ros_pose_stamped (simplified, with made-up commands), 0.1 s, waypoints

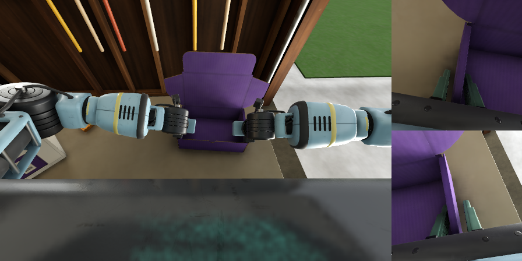R 467 -190 889, 51 -8 -85, -7 -100 5, 26. L 487 58 885, 52 1 -86, -11 -99 -7, 27. Base. Head 0 56. Camera 123 0 1398, 56 0 -83, 0 -100 0
right_pose: {position: {x: 0.4666, y: -0.1904, z: 0.8893}, orientation: {x: 0.963, y: -0.027, z: 0.267, w: 0.036}}
right_gripper: {position: 0.0264}
left_pose: {position: {x: 0.4874, y: 0.0583, z: 0.8851}, orientation: {x: -0.962, y: 0.061, z: -0.267, w: 0.021}}
left_gripper: {position: 0.0267}
base: {forward: 0.0000, left: 0.0000, turn_left: 0.000}
head: {pan: -0.001, tilt: 0.976}

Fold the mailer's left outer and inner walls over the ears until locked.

right_pose: {position: {x: 0.4479, y: -0.1958, z: 0.9638}, orientation: {x: 0.959, y: -0.027, z: 0.280, w: 0.036}}
right_gripper: {position: 0.0359}
left_pose: {position: {x: 0.4763, y: 0.0626, z: 0.9441}, orientation: {x: -0.956, y: 0.057, z: -0.287, w: 0.033}}
left_gripper: {position: 0.0843}
base: {forward: 0.0000, left: 0.0004, turn_left: 0.001}
head: {pan: 0.013, tilt: 0.976}
